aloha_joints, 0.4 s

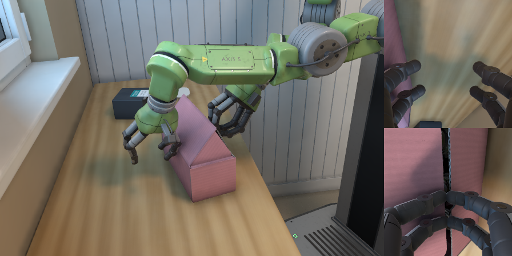R joints -36 -17 46 89 4 -97 -117, 542 3 906, 70 -3 -72, -72 3 -70, 0, tips 19 -8 140, 18 6 139, -18 5 139, -18 -7 140. L joints -11 49 17 31 47 -98 -139, 724 2 893, 20 -34 -92, 98 5 19, 65, tips 18 39 146, 18 -42 147, -18 -39 146, -18 39 146. Torso joints 683. Base. Camera 871 718 1326, -31 -83 -46, -93 37 -6
[-0.185, 0.856, 0.301, 0.539, 0.828, -1.718, -2.418, 0.52, 0.018, 0.039, 0.146, 0.018, -0.042, 0.147, -0.018, -0.039, 0.146, -0.018, 0.039, 0.146, -0.628, -0.291, 0.798, 1.547, 0.066, -1.701, -2.033, 0.00, 0.019, -0.008, 0.140, 0.018, 0.006, 0.139, -0.018, 0.005, 0.139, -0.018, -0.007, 0.140, 0.683, 0.000, 0.000, 0.000]

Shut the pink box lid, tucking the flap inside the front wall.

[-0.186, 0.847, 0.303, 0.546, 0.826, -1.712, -2.420, 0.52, 0.018, 0.039, 0.146, 0.018, -0.042, 0.146, -0.018, -0.039, 0.146, -0.018, 0.039, 0.146, -0.640, -0.314, 0.771, 1.549, 0.037, -1.653, -2.023, 0.34, 0.019, -0.034, 0.148, 0.018, 0.025, 0.146, -0.018, 0.025, 0.146, -0.018, -0.025, 0.146, 0.683, 0.000, 0.000, 0.000]
